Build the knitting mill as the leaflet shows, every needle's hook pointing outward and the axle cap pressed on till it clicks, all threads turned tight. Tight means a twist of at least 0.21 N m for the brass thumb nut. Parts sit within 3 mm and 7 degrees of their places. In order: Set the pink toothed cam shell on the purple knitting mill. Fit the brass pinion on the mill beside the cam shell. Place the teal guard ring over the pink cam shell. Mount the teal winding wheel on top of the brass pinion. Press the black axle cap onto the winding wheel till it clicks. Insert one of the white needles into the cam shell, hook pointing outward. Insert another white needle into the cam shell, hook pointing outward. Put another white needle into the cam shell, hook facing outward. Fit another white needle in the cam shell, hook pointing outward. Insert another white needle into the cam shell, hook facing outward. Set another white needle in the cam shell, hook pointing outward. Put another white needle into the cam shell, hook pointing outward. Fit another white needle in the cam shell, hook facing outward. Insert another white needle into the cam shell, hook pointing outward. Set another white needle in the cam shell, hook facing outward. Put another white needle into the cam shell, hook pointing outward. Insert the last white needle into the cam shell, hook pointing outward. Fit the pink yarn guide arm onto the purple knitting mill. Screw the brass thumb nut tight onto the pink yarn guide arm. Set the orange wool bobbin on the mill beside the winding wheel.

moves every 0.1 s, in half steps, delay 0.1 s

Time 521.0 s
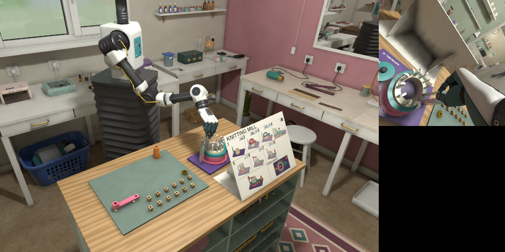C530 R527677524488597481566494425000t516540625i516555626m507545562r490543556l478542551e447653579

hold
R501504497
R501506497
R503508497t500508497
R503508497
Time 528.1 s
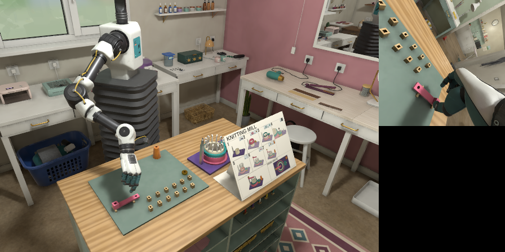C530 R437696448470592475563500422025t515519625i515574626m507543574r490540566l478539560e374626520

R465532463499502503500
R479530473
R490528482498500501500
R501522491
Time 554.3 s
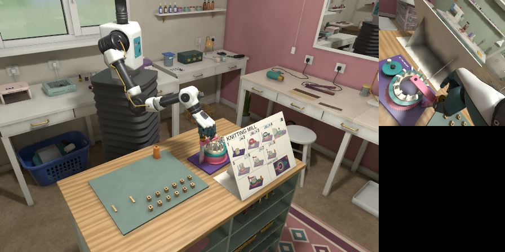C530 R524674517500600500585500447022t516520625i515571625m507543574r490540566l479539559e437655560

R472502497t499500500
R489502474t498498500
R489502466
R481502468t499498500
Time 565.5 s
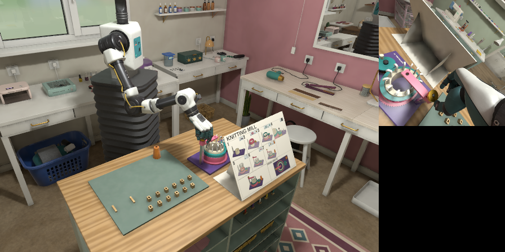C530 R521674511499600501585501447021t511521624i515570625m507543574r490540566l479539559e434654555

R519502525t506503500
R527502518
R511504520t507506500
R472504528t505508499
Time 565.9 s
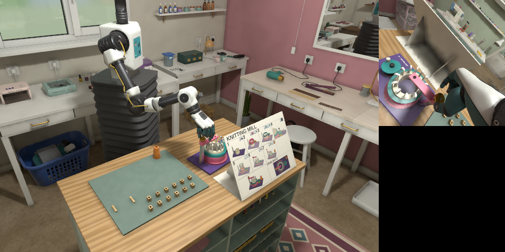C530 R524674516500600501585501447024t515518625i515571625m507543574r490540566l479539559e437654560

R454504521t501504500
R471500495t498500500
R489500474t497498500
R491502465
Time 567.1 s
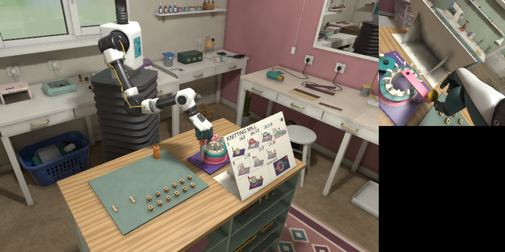C530 R521674510499600501585501447021t512520624i515569625m507543574r490540566l479539559e434654554

R518502523t505504500
R527502516t506505500
R520504515t507507500
R494504515t504508500
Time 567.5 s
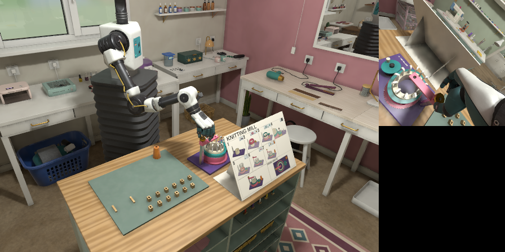C530 R524674516500600501585501447025t514517625i515571625m507543574r490540566l479539559e437654559

R476504504
R472502484t499500500
R482500477t498498500
hold
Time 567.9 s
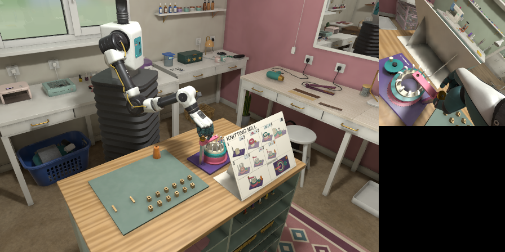C530 R520674516500600500585500447018t517524625i515571625m507543574r490540566l479539559e433656557

R503502495
Rt499499500
hold
hold
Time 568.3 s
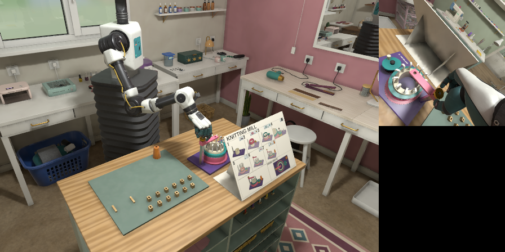C530 R519674515500600501585501447020t516523625i515571625m507543574r490540566l479539559e433656557

hold
hold
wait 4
Rt500499500i500502501m500500501
Rt500492501i501510502m499501511
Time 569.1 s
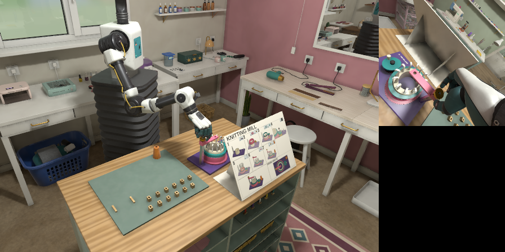C530 R519674515500600501585501447020t515522625i515571625m507543574r490540566l479539559e433656557

Rt500480502i502518502m498512533
Rt500471499i505527499m498539546
Rt500475497i507523497m499558536
Ri506515497m502544516
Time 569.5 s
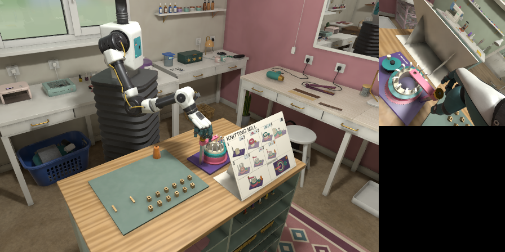C530 R519674515500600501585500447056t515503626i518591627m505556610r490540566l479539559e433656557

Rm502527502
hold
hold
hold
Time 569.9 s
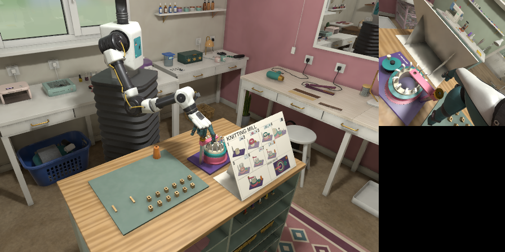C530 R519674515500600501585500447096t515488623i524606624m506605626r490540566l479539559e433656557

R503506497t500511501i500488501m500488500
R503510497m500488500
R503508497498500501500t500514501i500487500m500488500
Rt500512500i500489500m500488500
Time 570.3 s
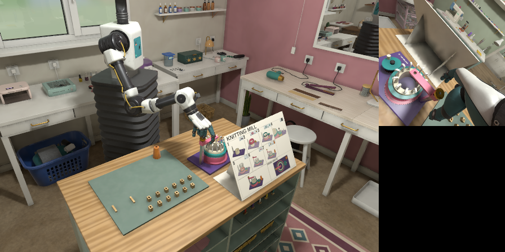C530 R520675515500600500585500447081t515499624i523594625m506595625r490540566l479539559e433656557

Rt500512500i500488500m500488500
Rt500512500i500488500m500488500
Rt500511500i500488500m500488500
Rt500509500i500495500m500495500
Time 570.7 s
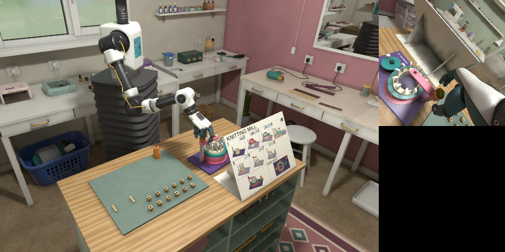C530 R520675515500600500585500447048t515515625i523577625m506578626r490540566l479539559e433656558

Rt500502500i500496500m500495500
Rt500502500
Rt500502499i500497499m500497499r500500499
Rt500500499i501500500m500499500r500501500
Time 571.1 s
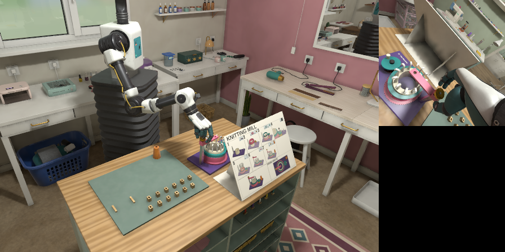C530 R520675515500600500585500447038t515520624i524573625m506573625r490541566l479539559e433656558

Rt500501500i501500500r500500501
Rr500500501
hold
Ri499500500
Rt500505500i499495500m500495500
hold
Rt500505500m500495500
Rt500504500i500496500m500495500
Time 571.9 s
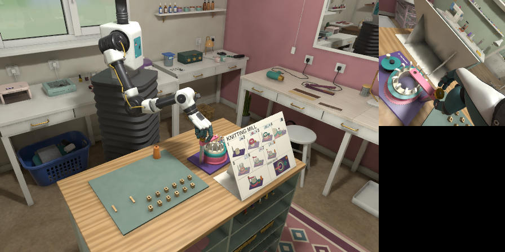C530 R520675515500600500585500447029t515524624i523569625m506569625r490540567l479539559e433656558

Rt500499500i500496500m500495500
Ri500496500m500495500
Ri500496500m500499500
Ri500495500
Rt500502500i500499500m500498499
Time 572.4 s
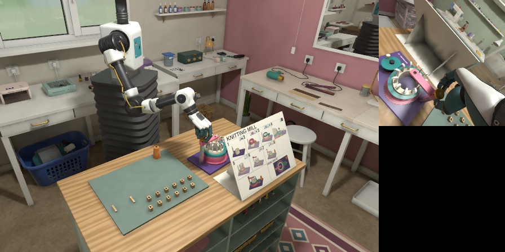C530 R520675515500600500585500447025t515524625i524564626m506565626r490540567l479539559e433656558

Rt501516496i499494498m500491497r500500498l500500499
Rt502525493i498490496m500487495r500500497l500500497
Rt501520494m500489496r500500497l501500497
R501502497500502500500t501523492i499489496m499487494r500500497
R501502497500512500500t502527490i498487495m499486493r500500497l501501498
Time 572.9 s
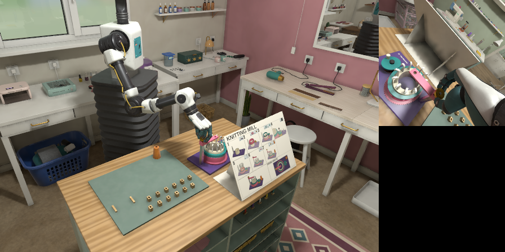C530 R520675515500600500585500447021t516527624i523563625m506563625r490540563l479539557e433656558

R501502497500524500500m499485493r500500497l500500498
R501502497500528500500t502527490r500500497l500500498
R501502497500528500500t504531488i498485495m500482492r500500497l500500498
R501502496500530500500t505534486i498483494m500481491l500501498
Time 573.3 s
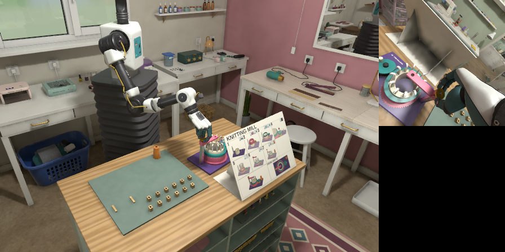C530 R520675515500600500576500435020t514528624i523562625m505563625r490540560l479540554e435656561

R501502496500530500500t506536484m499479490r500501498l500501498
R501502497500530500500t507537483r500501498
R501502497500530500500m498479489l500501499
R501502496501530502500r499501499l500501499
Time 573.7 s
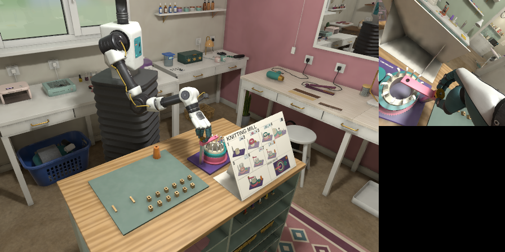C530 R520675515500600500560499420019t513528624i525561625m506564626r490541558l479541552e438656565

R501502496501528502500
R501502496500522500500t510536484m497478489r500501499
R501502496500514500500
R499502496500510500500
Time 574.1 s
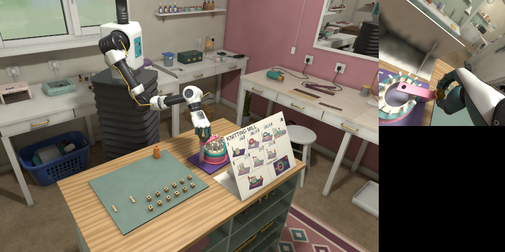C530 R520675515500600500543500410017t512529624i525561625m501561624r490542556l478542551e442655568

R501500496500510500500i496483493m506486493r500501499
R503500495501510502500
R503502495501510502500t511535483i495482492m504485492
R506502498500510500500
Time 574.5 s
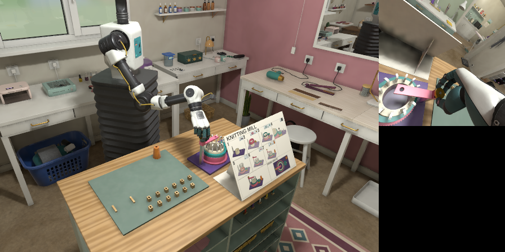C530 R519675515499600500536500407018t513529624i526562625m506561624r490543556l478542551e443654569

R506502498500510500500
R505502496500510500500
R503500497502510499500t510535484i495480492m501483492
R503500497502510499500
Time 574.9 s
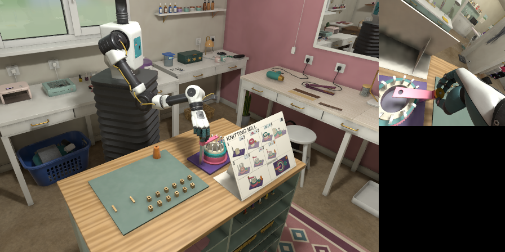C530 R519675515500600499530500405018t513529623i525563625m504561624r490543556l478542551e444653569

R503502497500512500500
R503502497500520500500
R503502497500526500500t512536483
R503502497500522500500
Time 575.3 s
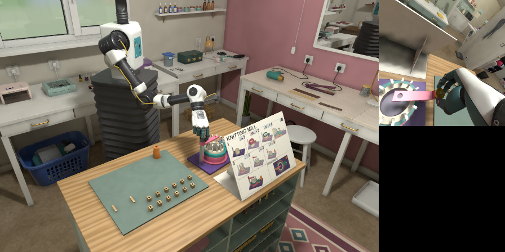C530 R520675515500600500521500402017t512529623i525563625m503561625r490543556l478542551e446653570

R501502497500490500500
hold
Ri496479491m502482491
hold
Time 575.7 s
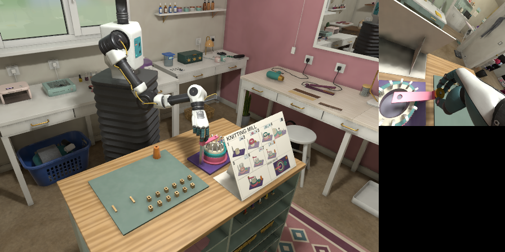C530 R519675515500600499521499402018t514529623i525563625m503561625r490543556l478542551e446653570

hold
R503502497502510499500
R503502497502516499500i494478490
R503502497500520500500
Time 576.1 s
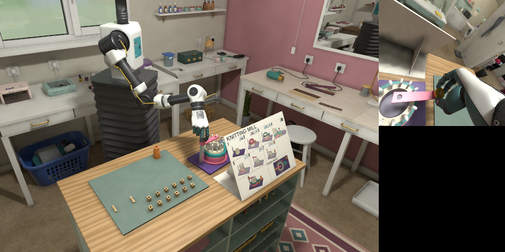C530 R519675515500600500519500402017t514529623i527562625m502560624r490543556l478542551e446652570

R503502497500518500500
R503502497500512500500
Rt513536483i492479490
hold
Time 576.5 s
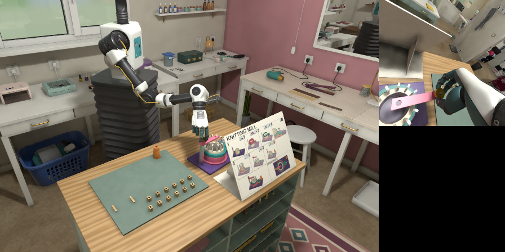C530 R519675515501600500508499400016t512529623i527561624m503561625r490543556l478542551e448651571

hold
R504502499500506500500i502480493m503484492
R504502499501508502500
R506502498502510499500
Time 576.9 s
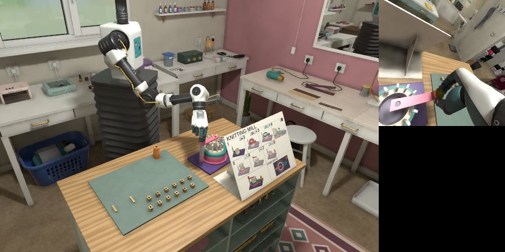C530 R519675515500600499505499400018t516528624i520564625m505559624r490543556l478542551e449651571

R510502499502510499500t508537483i498478491m500486492
R510502499
hold
hold
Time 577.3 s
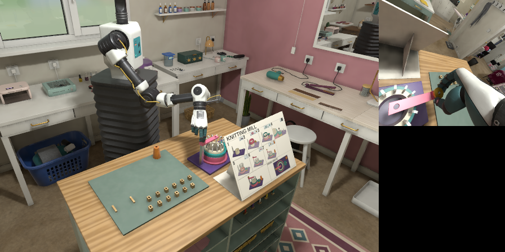C530 R519675515499600500500500400019t516528624i521564625m508560624r490543556l478542551e450650571

R503502497500500500500
hold
hold
hold
R501502497
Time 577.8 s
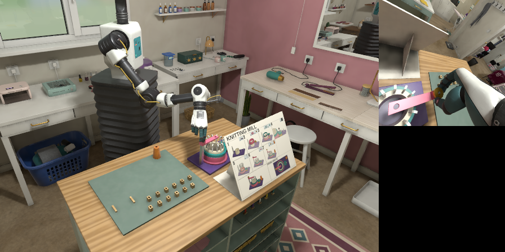C530 R518675515499600500500500400019t516528624i521564625m508560624r490543556l478542551e450650571

hold
hold
R503502497
R501502497t507536483m498485493
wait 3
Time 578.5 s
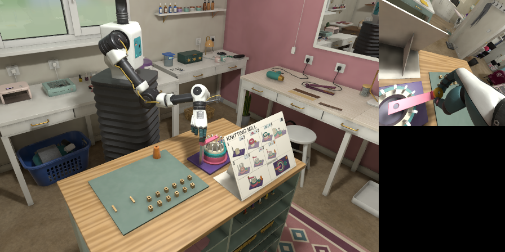C530 R518675515500600500501500400019t516528624i521564625m507560624r490543556l478542551e449650571

Rt505530489i500483494m498488495
Rt502512497i500493498m499495498
Rt500499500i499501500m500501500
Rt500497500i499503500m501503500
Rt500496500i499505500m501505500
Rt500493500i501509500m500511500r500498503l500499501
Rt500495500i502507500r500498506l501498505
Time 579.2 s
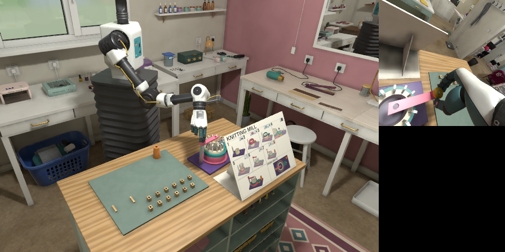C530 R518675515500600500500500400026t516525624i521568625m507563625r490543556l478542551e449650571

Rt499498500i501502500r500499505l500499504
Ri502499500r500500503l500499503
Ri501498500r500500502l500500502
Rr500500502
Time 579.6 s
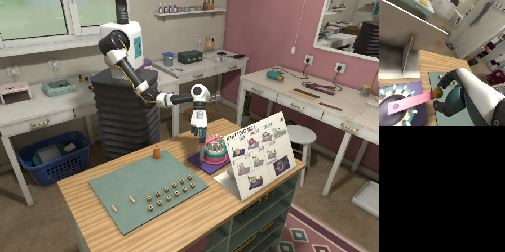C530 R518675515499600500500500400037t515520624i523573625m507573625r490541561l478540555e449650571

Rr500500502l500500502
Rr500500502
Rr500500502l500500502
Rr500500502
Rl501500501
Rl501499501
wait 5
R506480498t500493500i500508500m499508500
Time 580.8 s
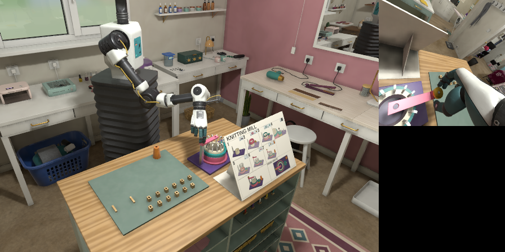C530 R518675515500600500500500400037t515521624i523572625m507573625r490541566l479539560e449650571

R504462501500498500500
R473470509502490499500
R435490515502480499500
R411510519500474500500
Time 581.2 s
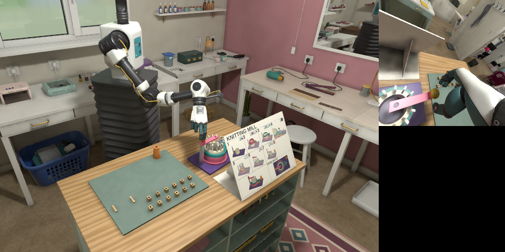C530 R517669516500600500503500400050t515514624i523579625m506580625r490541566l479539560e449651571

R404522521500472500500
R406532523500472500500
R410536521501474502500
R411538523501474502500
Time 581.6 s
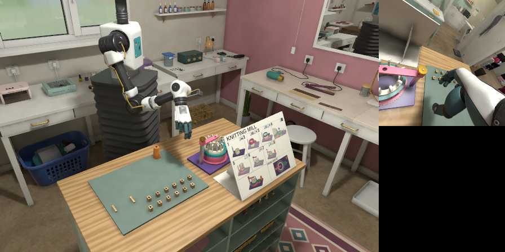C530 R496673521501600500524499403051t515514624i523580625m506581625r490541566l479539560e427662573

R412540521503474501500
R416542520503474501500
R422540518500476500500
R432538516500480500500
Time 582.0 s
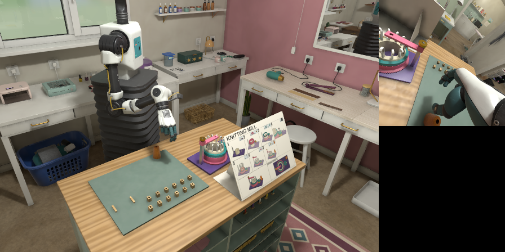C530 R477681527500600500542500409051t515514624i523580625m506581625r490541566l479539560e399666573

R443538513503482501500
R456538508503486501500
R468536504500490500500
R485530501
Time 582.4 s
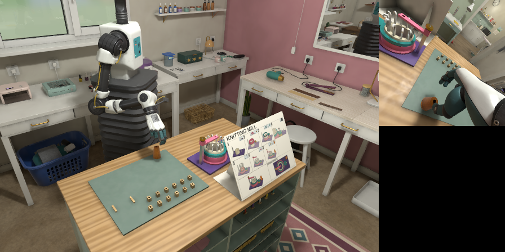C530 R464689530499600500554501416051t515514624i523580625m506581625r490541566l479539560e378663572

R496524499
R501514497
hold
hold
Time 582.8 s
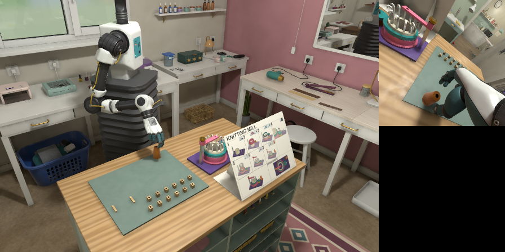C530 R461694531500600500556500417051t515514624i523580625m506581625r490541566l479539560e374661573

R501502497
hold
hold
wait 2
R498516494
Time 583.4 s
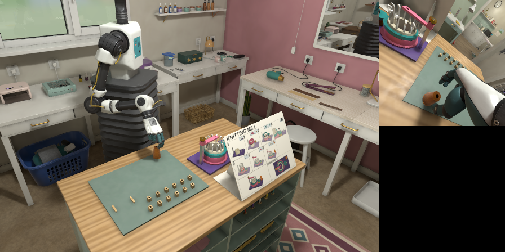C530 R461694531500600500556500417051t515514624i523580625m506581625r490541566l479539560e374662573

R496530493
R494536496502498499500
R497536497
R501530496500500500500
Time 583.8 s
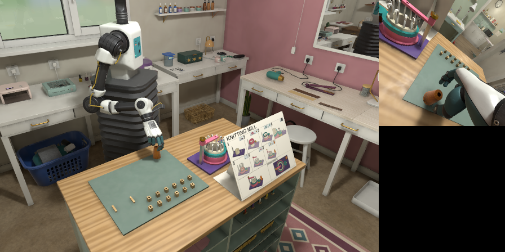C530 R461699530500600500556500417051t515514624i523580625m506581625r490541566l479539560e372661573

R503522497
R502512499
hold
hold
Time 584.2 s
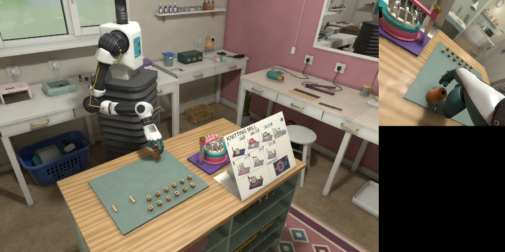C530 R461703530500600500556500417051t515514624i523580625m506581625r490541566l479539560e372661575

hold
Rt500506500i500495500m500496500
hold
Ri500495500m500496500
Rt500504500i500495500m500496500
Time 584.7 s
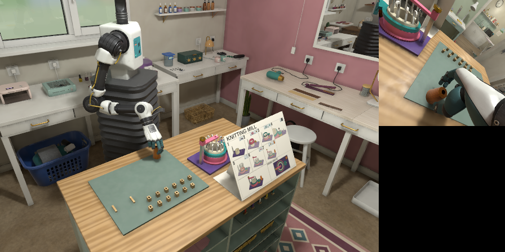C530 R460703530500600500556500417044t515518624i523576625m506578625r490541566l479539560e372661575

Rm500496500
Rt500503500i500496500m500496500
Rt500503500i500496500m500496500
Rt500503500i500496500m500496500
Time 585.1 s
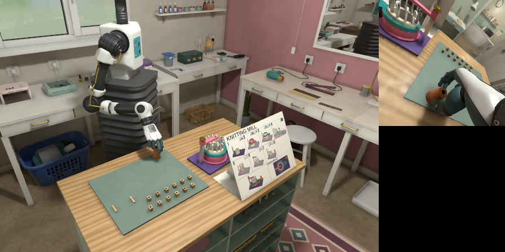C530 R460703530500600500556500417035t515522624i523571625m506573625r490541566l479539560e372661575

Rt500503500i500496500m500496500
Rt500503500i500496500m500496500
Rt500499500i501500500m500496500
Ri500501500m500496501
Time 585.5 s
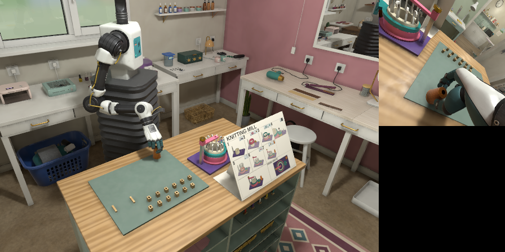C530 R460703530500600500556500417029t515524624i523567626m506568625r490541566l479539560e372661575

Rt500502500i500498500m500501500
Rt500508499i499496499m500499499r500500499l500500499
Ri499495499r500500497l500500497
Ri500497499m500498499l501500497
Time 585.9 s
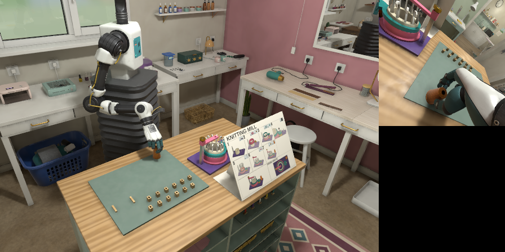C530 R460703530500600500556500417027t515525624i524566625m506567625r490541565l479539559e372661575

Rt501506499i500497499m500497499r500500497
Rt501507499i500496499r500500497l501501498
hold
Rr499501498l500501498
Rr499501498
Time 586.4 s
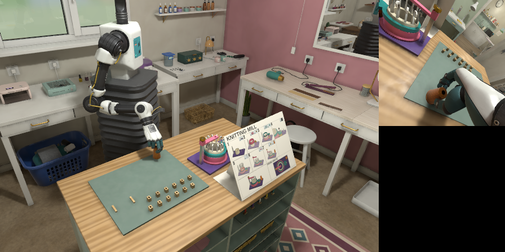C530 R460703530500600500556500417026t515525624i524565625m506566625r490541560l479540555e372661575

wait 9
Rr500500501
hold
hold
hold
R503480497
R509456497500496500500
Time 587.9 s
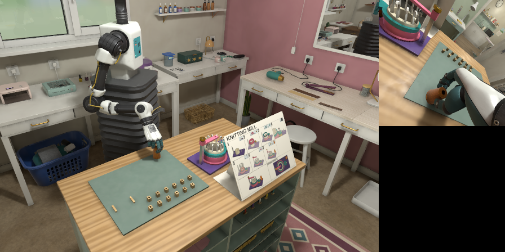C530 R460703530500600500556501417026t515525624i524565625m506566625r490541560l479540554e372661575

R535440503500484500500
R561442511500470500500
R584450518500460500500t502507498i499496499
R596464523501454502500
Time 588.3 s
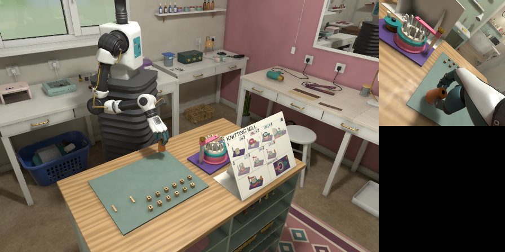C530 R469691532500600500568500427025t515525624i524565625m506566625r490541560l479540554e378663573

R601476525501454502500
R604482527502454499500
R601486530502454499500
R601490532499456498500
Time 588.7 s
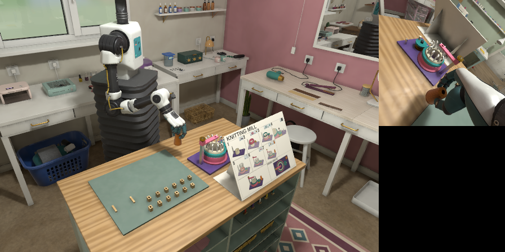C530 R494685540499600500591501458025t516526624i524565625m506566625r490541560l479540554e405667576

R602494534499458498500
R600496534500458500500t500507499m500497500
R600498534502456499500
R601500536502458499500
